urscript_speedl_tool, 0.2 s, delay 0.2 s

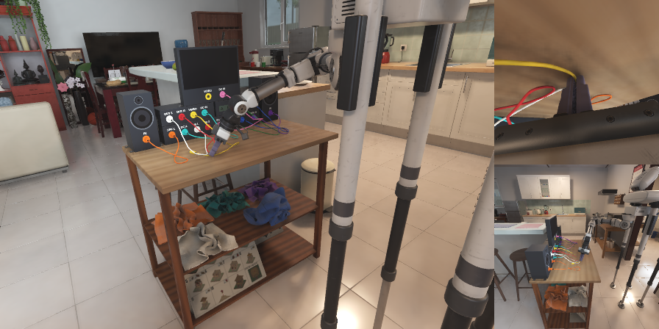R -161 394 1069, -53 85 0, 0 0 -100, 2. Base. Camera 1209, -2 39 92, 100 5 0

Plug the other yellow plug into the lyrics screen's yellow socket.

speedl(in_tool([0.016, 0.000, -0.033, 0.00, 0.00, 0.00]), a=5)
rq_move(251)
set_base([0.000, 0.000, 0.00])
